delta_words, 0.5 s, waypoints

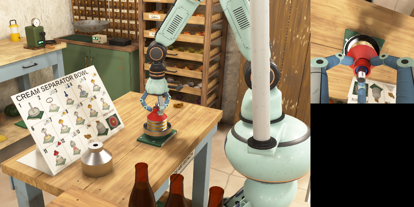R 5 545 1200, 0 100 1, -70 0 -71, 40, tips 0 -29 132, 24 13 132, -25 13 132. Base. Camera 1480, 0 39 92, 100 0 0

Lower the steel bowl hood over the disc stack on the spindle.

R left 2 up 33 near 2 tipaway 0 open 18t500492506i509505507m492506507 B500500500
